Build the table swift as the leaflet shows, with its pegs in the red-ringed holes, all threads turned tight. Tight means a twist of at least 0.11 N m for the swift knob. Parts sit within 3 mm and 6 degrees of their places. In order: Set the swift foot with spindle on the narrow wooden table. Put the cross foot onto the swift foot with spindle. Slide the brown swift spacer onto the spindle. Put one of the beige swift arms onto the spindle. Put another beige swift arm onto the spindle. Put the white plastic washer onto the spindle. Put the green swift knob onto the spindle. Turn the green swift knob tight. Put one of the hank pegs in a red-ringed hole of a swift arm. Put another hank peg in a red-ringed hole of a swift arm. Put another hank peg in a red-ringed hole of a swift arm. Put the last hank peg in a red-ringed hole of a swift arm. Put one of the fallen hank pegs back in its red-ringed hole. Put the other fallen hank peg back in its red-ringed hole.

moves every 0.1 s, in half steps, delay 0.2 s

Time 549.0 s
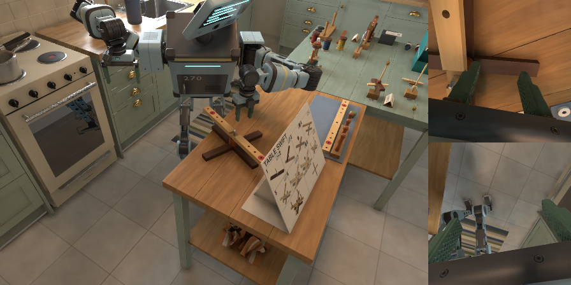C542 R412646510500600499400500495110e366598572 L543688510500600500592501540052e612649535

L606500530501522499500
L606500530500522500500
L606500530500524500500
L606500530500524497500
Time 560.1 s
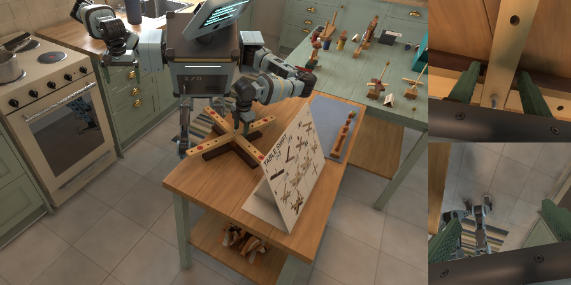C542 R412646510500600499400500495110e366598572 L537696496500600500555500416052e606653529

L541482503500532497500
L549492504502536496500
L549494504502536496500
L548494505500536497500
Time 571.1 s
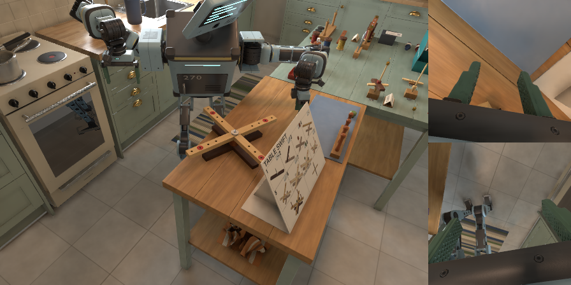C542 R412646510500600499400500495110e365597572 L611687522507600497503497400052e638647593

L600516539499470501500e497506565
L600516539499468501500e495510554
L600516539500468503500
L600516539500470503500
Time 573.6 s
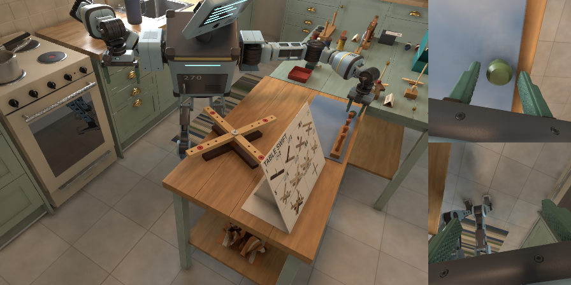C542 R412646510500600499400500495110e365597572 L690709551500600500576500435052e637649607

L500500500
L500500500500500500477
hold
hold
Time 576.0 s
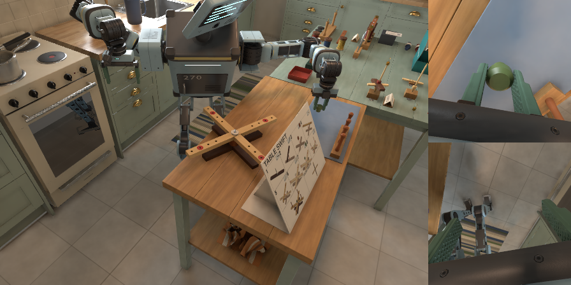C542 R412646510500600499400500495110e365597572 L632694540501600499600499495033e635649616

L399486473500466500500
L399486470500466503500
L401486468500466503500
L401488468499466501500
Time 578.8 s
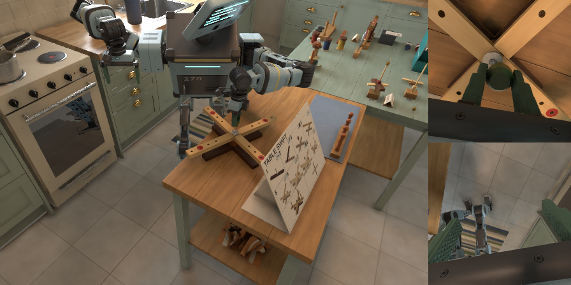C542 R412646510500600499400500495110e366598572 L531684492500600501542499591033e600641525

L500522500
hold
L500504500
hold
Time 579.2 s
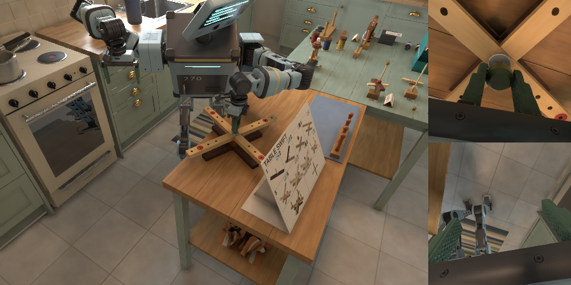C542 R412646510500600499400500495110e366598572 L531688491500600500542500591033e600643525

hold
L500500500500518500500
L500502500500550500500
L500504500500572500500
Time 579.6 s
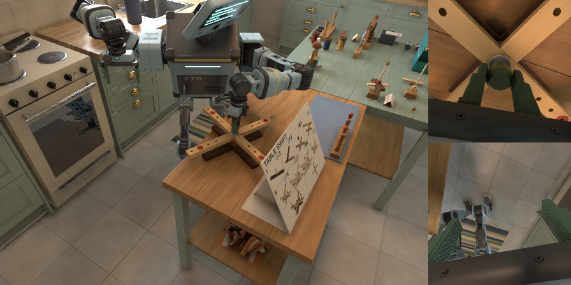C542 R412646510500600499400500495110e366598572 L531688491500600500547500588033e600643525

L500504500500578500500
L501504501499580499500
L501504501500580500500
L501504501500578500500
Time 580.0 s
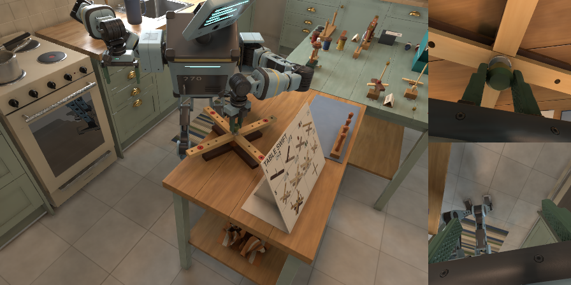C542 R412646510500600499400500495110e366598572 L531689491500600500587500549033e600644525

L501504501501578499500
L501504501501580499500
L501504501501580499500
L501504501501580499500
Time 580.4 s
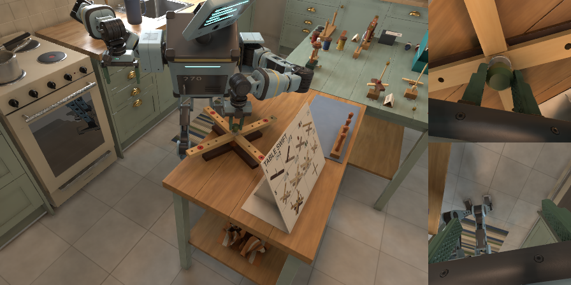C542 R412646510500600499400500495110e366598572 L530689491500600500600500492033e600646525

L501504501501580499500
L501504501501580499500
L501504501499578499500
L503504500499578499500
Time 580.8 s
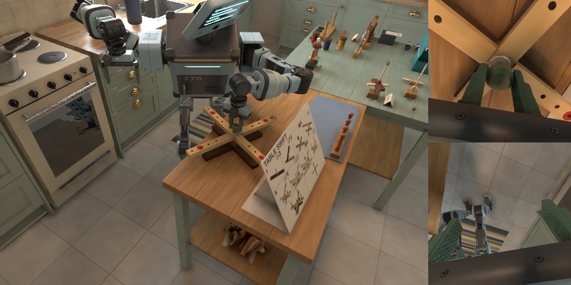C542 R412646510500600499400500495110e366598572 L530689491500600500582500442033e599647524

L503504500501580499500
L503504500501580499500
L503504500500580497500
L503504500500578497500
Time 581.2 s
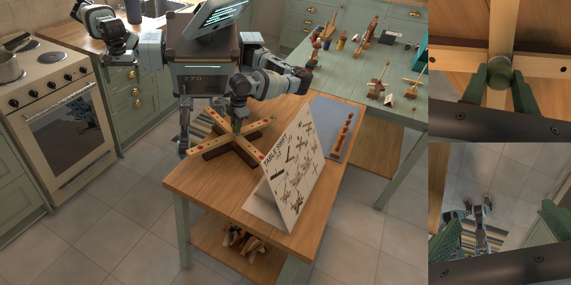C542 R412646510500600499400500495110e366598572 L530689491500600500535500406033e599648524

L503504500501564499500
L503504500501544499500
L503504500500532500500
L503504500500526500500
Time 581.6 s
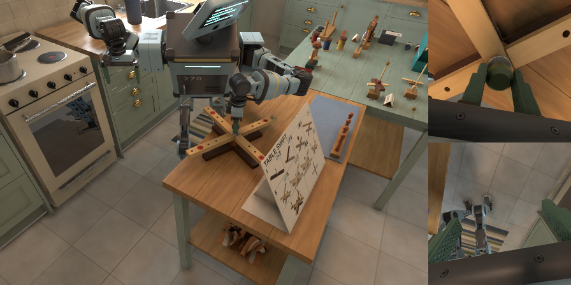C542 R412646510500600499400500495110e366598572 L530689491500600500481500402033e599649524

L503504500501526499500
L503504500501526499500
L503504500501526499500
L503504500501524499500
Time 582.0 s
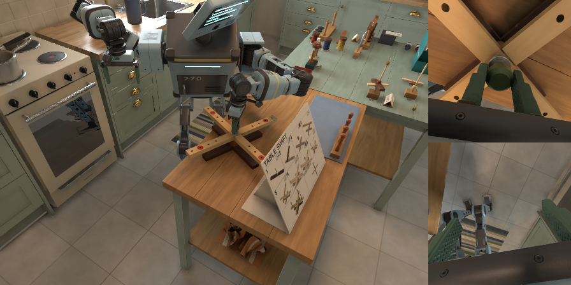C542 R412646510500600499400500495110e366598572 L530689491500600500461500408033e599650524

L503504500501536499500
L503504500501558499500
L503504500500574497500
L503504500500580497500
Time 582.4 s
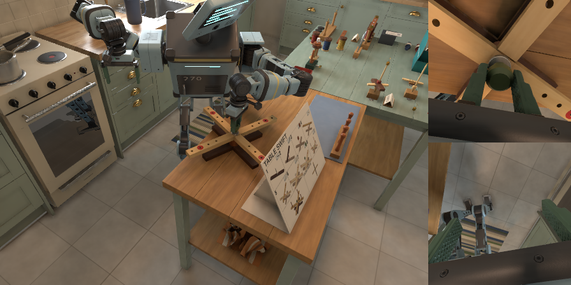C542 R412646510500600499400500495110e366598572 L530689491500600500435499424033e599650524

L503504500501580499500
L503504500501578499500
L503504500501578499500
L503504500500580497500
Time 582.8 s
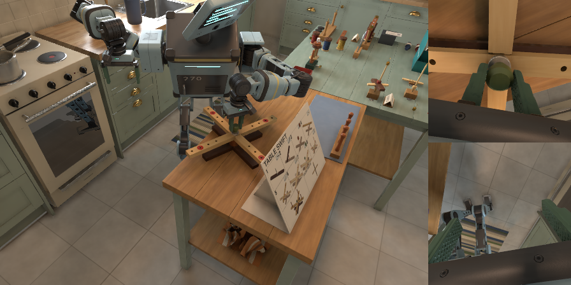C542 R412646510500600499400500495110e366598572 L530689491500600500403499474033e599651524

L503504500500580497500
L503504500501580499500
L503504500501580499500
L503504500500578497500
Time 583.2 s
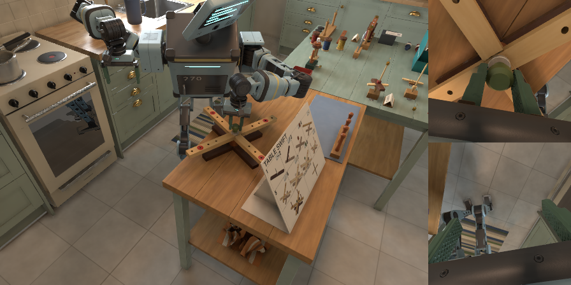C542 R412646510500600499400500495110e366598572 L530689491499600500406499533033e599652524

L503504500500578497500
L503504500500574497500
L503504500500546497500
hold
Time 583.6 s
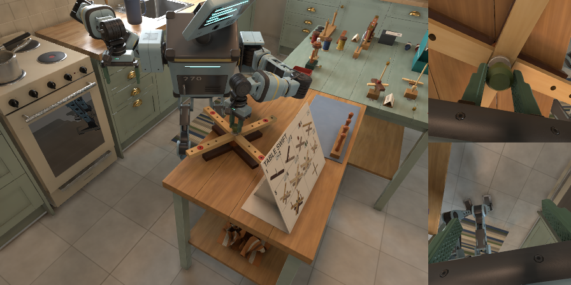C542 R412646510500600499400500495110e366598572 L530689491500600500440500580033e599652524

L501504499500502500500
hold
hold
L500500500500500500500
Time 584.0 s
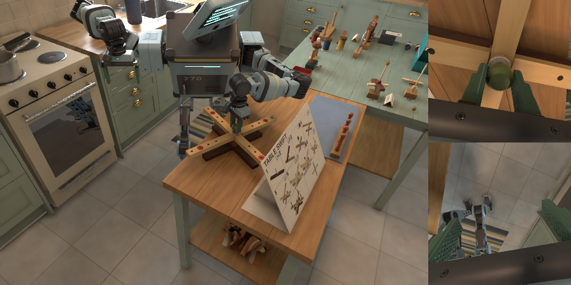C542 R412646510500600499400500495110e366598572 L530689491500600500446500584033e599652524

hold
hold
hold
L500500500500500500511
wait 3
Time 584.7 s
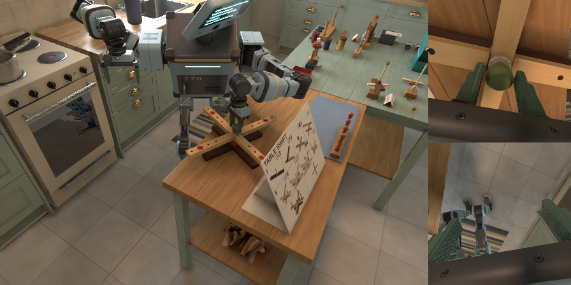C542 R412646510500600499400500495110e366598572 L530689491500600500446500584044e599652524

L500500500500496500500
L501502499500464500500e506478503
L503504500500424500500
L501502501500402500500
L499502501500400500500e500492500
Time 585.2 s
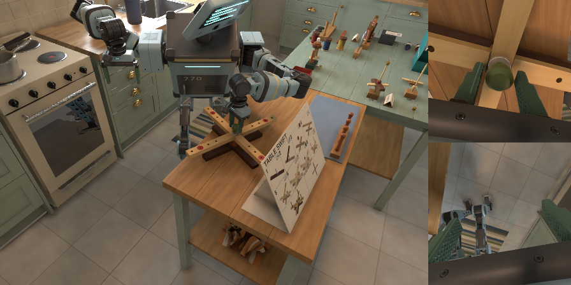C542 R412646510500600499400500495110e366598572 L531689491500600500431500572044e599650524

L499500499500398500500
L500500500499398501500
L500500500499398501500
L500500500500398503500
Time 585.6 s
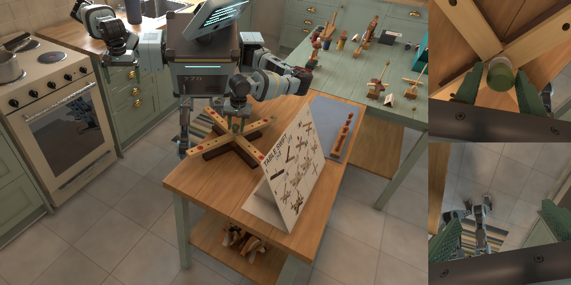C542 R412646510500600499400500495110e366598572 L531690491501600500401501514044e599649524

L500500500501398501500e501492501
L500500500500398500500
L500498500500398500500
L500500500500398500500
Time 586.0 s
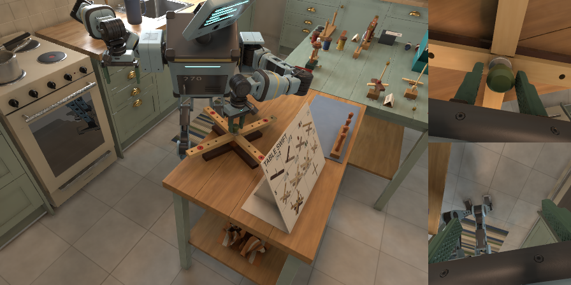C542 R412646510500600499400500495110e366597572 L531689491500600500425500434044e599648524

L500500500499398501500
L500500500499398501500e500494500
L500500500500398500500
L500500500501398501500
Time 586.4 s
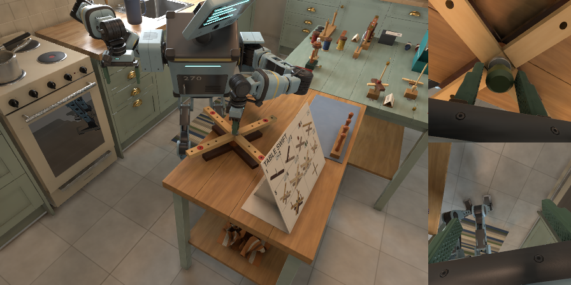C542 R412646510500600499400500495110e366598572 L531689491500600500483500401044e599648524

L500500500500398503500e501494501
L500500500500398500500
L500500500500398500500
L500500500500398500500
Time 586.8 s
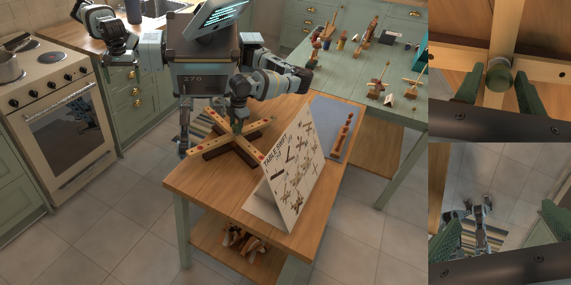C542 R412646510500600499400500495110e366598572 L531690491500600500564500423044e600646525

L500500500499398501500e501494501
L500500500499398501500
L501500501500398500500
L500502500500400500500e501490501
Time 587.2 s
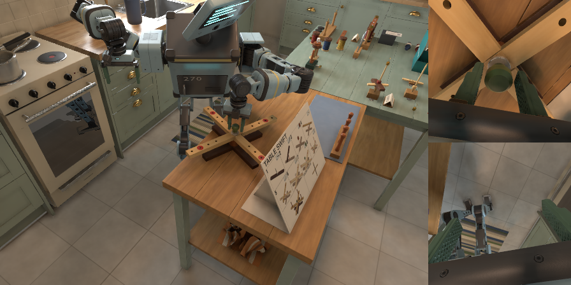C542 R412646510500600499400500495110e366598572 L531689491500600500598500480044e600646525

L500500500500432500500
L500498500500474500500
hold
L500500500500500500485
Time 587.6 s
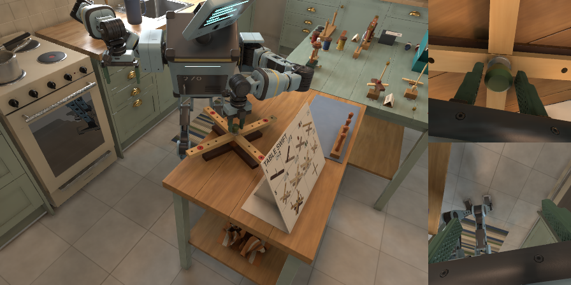C542 R412646510500600499400500495110e366598572 L531689491500600500589500546044e600644525

hold
hold
hold
L500500500500504500500
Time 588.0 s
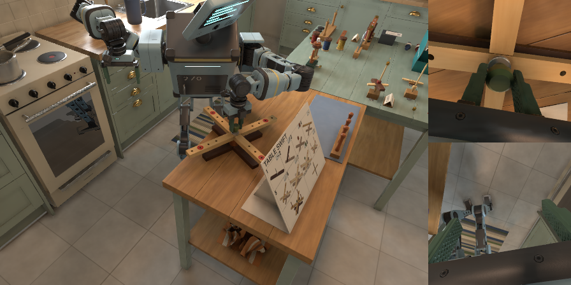C542 R412646510500600499400500495110e366598572 L531689491500600500588500547033e600644525

L500500500500534500500
L500500500500574500500
L500500500500596500500
L500500500500602500500
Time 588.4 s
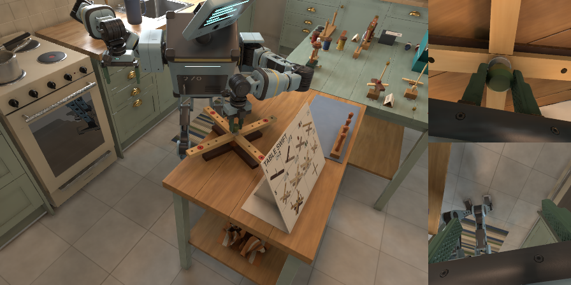C542 R412646510500600499400500495110e366598572 L531689491501600500595500530033e600645525

L500500500500602500500
L501500501501602499500
L501500501501602499500e500500500
L500500500501604499500
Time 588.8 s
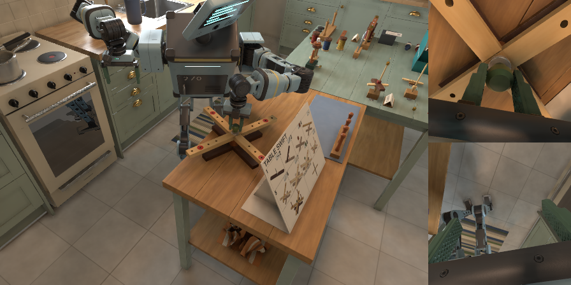C542 R412646510500600499400500495110e366598572 L530689491500600499590499456033e600646525

L500500500501604499500
L501500501501602499500
L501500501501602499500
L501502501501602499500
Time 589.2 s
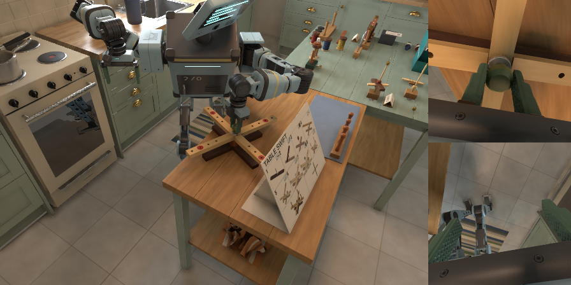C542 R412646510500600499400500495110e366598572 L530690491500600499533499406033e599647524

L501502501501602499500e500500500
L501502501501602499500
L501502501501602499500
L501502501501600499500
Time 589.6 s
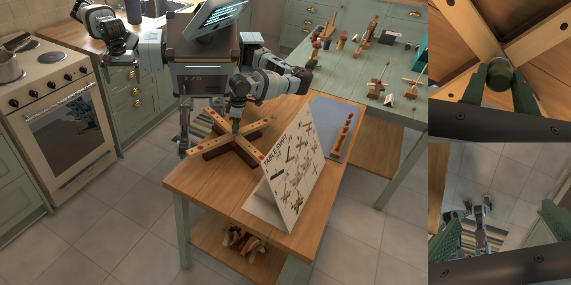C542 R412646510500600499400500495110e366598572 L530690491500600499467499406033e600648524

L503502500501580499500
L503502500501552499500
L503502500501538499500
L503502500500534497500
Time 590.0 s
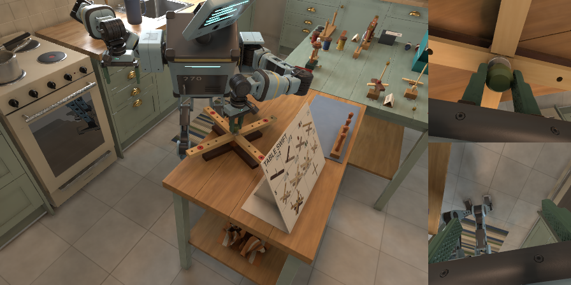C542 R412646510500600499400500495110e366598572 L530690491499600499412499453033e600649525

L503502500500532497500
L501502501500534497500
L501502501500556497500e500492500
L503502500501584499500
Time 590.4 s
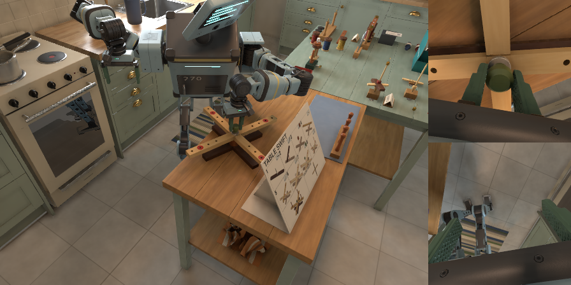C542 R412646510500600499400500495110e366598572 L530690491499600499403499478033e599649524

L503502500500598497500
L503502500500602497500
L503502500500602497500
L501502501500600497500
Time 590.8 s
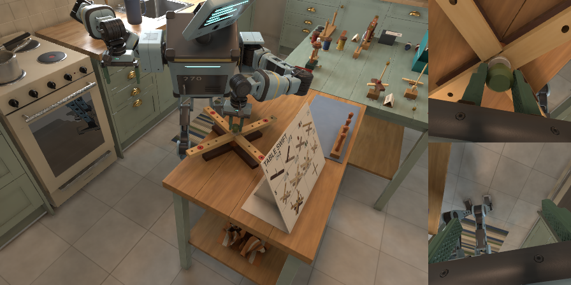C542 R412646510500600499400500495110e366598572 L530690491499600499408500539033e600649524

L500502500500568497500
hold
hold
L503502500500500500500
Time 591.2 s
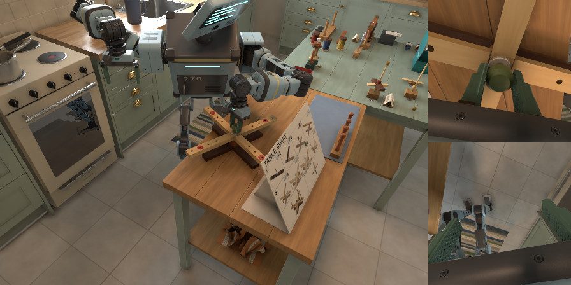C542 R412646510500600499400500495110e366598572 L530690491500600500445500584033e599650524

hold
hold
L500502500499500499511
hold
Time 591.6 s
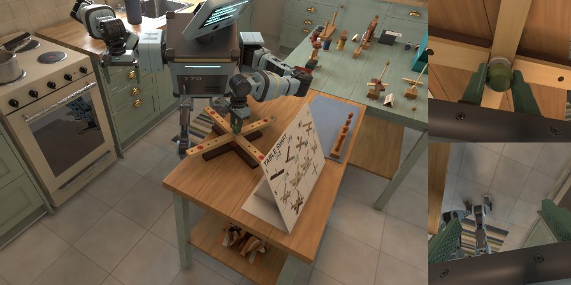C542 R412646510500600499400500495110e366598572 L530690491500600500446500584033e599650524

L500500500
hold
L500498500500496500500
L500500500500466500500
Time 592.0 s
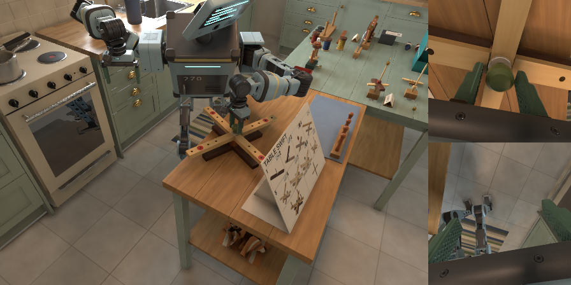C542 R412646510500600499400500495110e366598572 L531690491500600499446501584044e599650524

L500500500501426501500e500496500
L500500500501404501500
L500500500500398500500
L500500500500396500500e500494500
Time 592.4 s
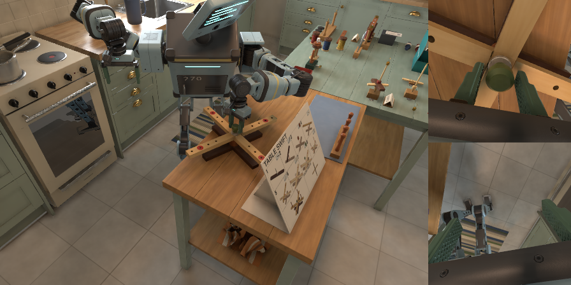C542 R412646510500600499400500495110e366598572 L531690491500600500419500559044e599650524

L500500500499398501500
L500500500499398501500
L500500500501398501500
L500500500501398501500e500494500
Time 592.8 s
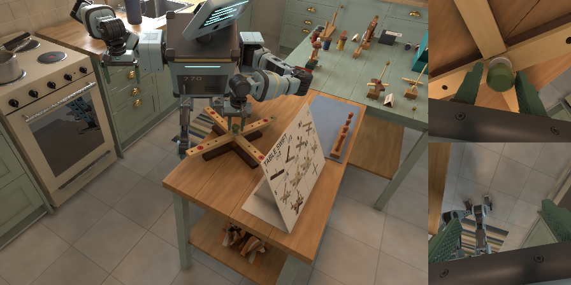C542 R412646510500600499400500495110e366598572 L531690491500600499401500486044e599649524

L500500500500398500500
L500500500499398501500
L500500500499398501500
L500500500500398500500e501490501
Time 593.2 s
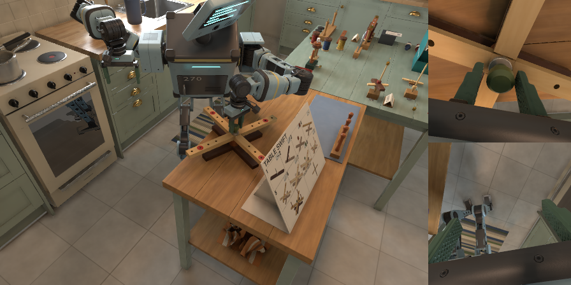C542 R412646510500600499400500495110e366598572 L531690491500600500439500421044e599648524

L500500500500398500500
L500500500500398500500
L500502500501398501500
L500500500500398503500
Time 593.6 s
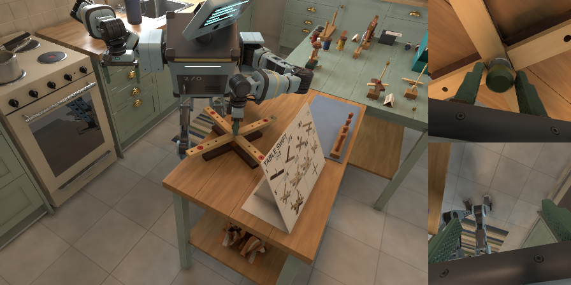C542 R412646510500600499400500495110e366598572 L531690491500600500511500401044e599647525

L500500500499398501500e501490501
L500500500500398500500
L500498500500398500500
L500500500500398500500
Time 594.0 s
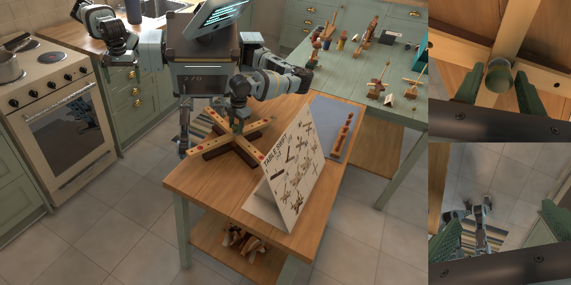C542 R412646510500600499400500495110e366598572 L531690491500600500577500437044e600646525

L500500500500398500500
L500500500500398500500
L500500500500400500500e501488501
L500500500500432500500
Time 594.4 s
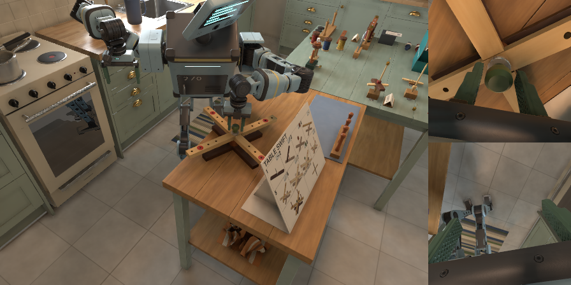C542 R412646510500600499400500495110e366598572 L531690491500600500600500508044e600646525

hold
L500500500499496501500
L500500500499500501485
L500500500500500500500
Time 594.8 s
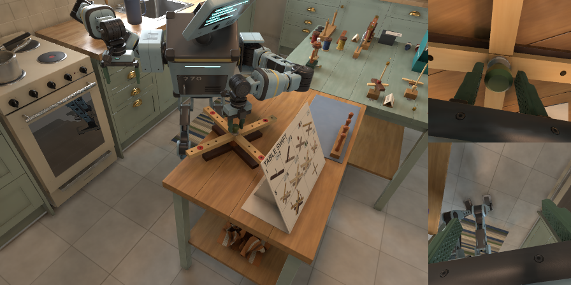C542 R412646510500600499400500495110e366598572 L531690491500600500589500546044e600644525

hold
hold
L503500500500504500500
L501500499500534500500
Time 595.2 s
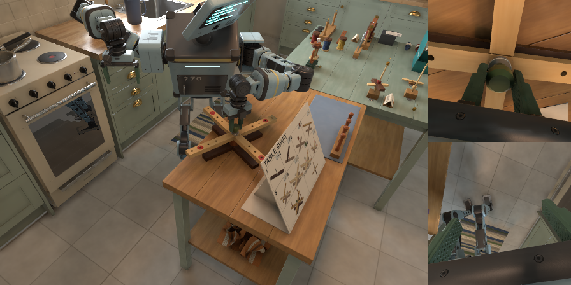C542 R412646510500600499400500495110e366598572 L530690491500600500588500547033e600644525

L501500499500574500500
L500500500501598499500
L500500500501602499500
L503500500500602500500
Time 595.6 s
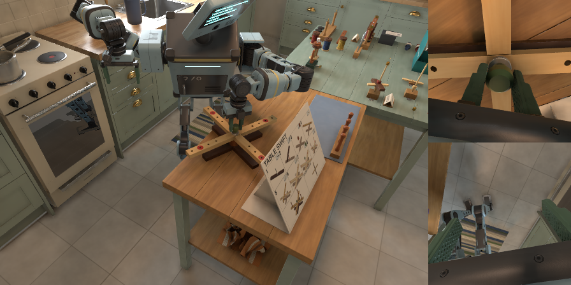C542 R412646510500600499400500495110e366598572 L530690491500600500599500511033e600645525

L503500500500602500500
L503500500501602499500e500500500
L500502500500602497500
L500502500499602499500
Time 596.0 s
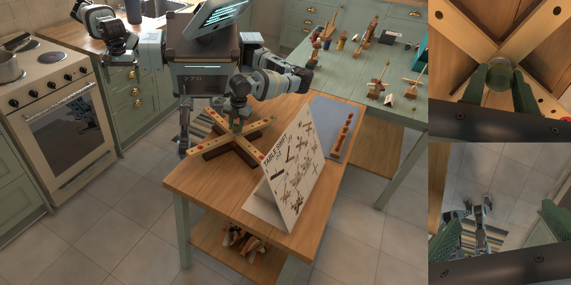C542 R412646510500600499400500495110e366598572 L531690491500600500579500439033e600647525

L500500500500602500500
L501500501500602500500
L500502500501602499500
L500502500500602497500e500496500
